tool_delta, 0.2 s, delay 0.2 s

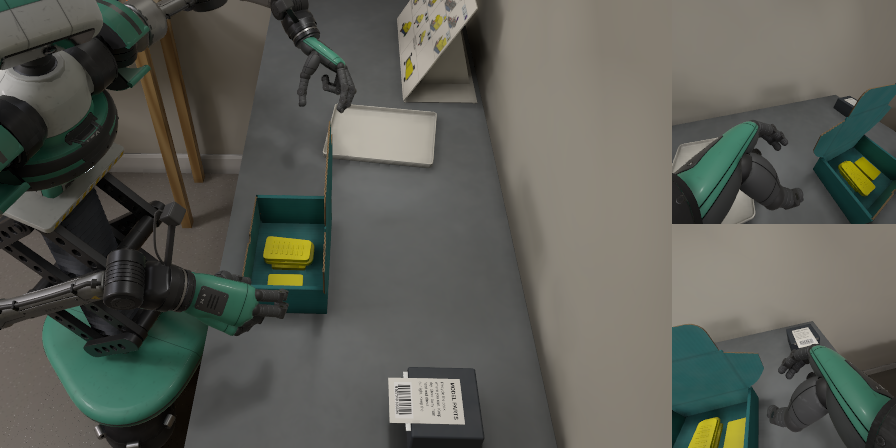R -120 773 574, 33 72 61, 87 1 -49, 48, tips 15 15 124, 24 78 125, 6 78 125, -10 40 66, -22 39 59. L -34 775 1058, -16 72 -68, -97 0 23, 66, tips 15 -6 124, 23 -87 126, 7 -87 126, -10 -40 66, -21 -39 60. Base. Camera 973, -1 73 68, 100 1 0

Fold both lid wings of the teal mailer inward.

R499500500500500500501t500500500m500500500r500500500l501500500 L501500500500500500501t500500500i500500500m500500500r500500500l499500500 B500398587
